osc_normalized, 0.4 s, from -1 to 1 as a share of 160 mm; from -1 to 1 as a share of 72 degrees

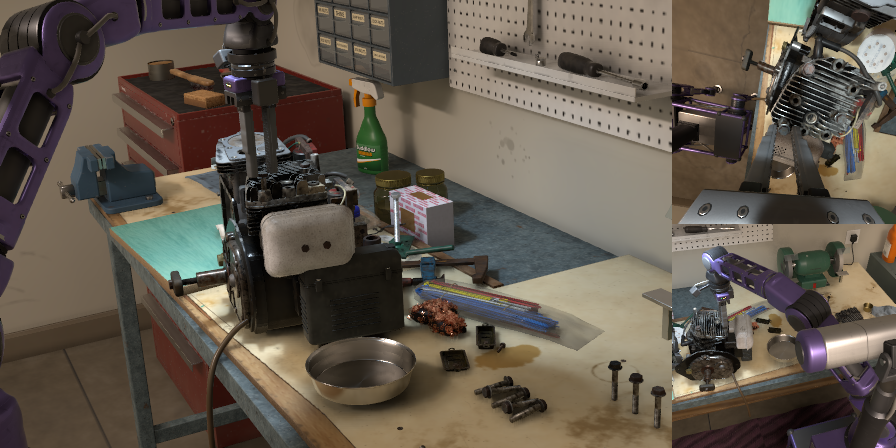R 504 360 265, -1 0 -100, 99 12 -1, 21. Camera 34 -1009 663, 37 87 -32, 91 -41 -7

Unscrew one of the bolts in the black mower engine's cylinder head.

[0.001, -0.004, -0.002, -0.008, 0.003, -0.436, 1.00]
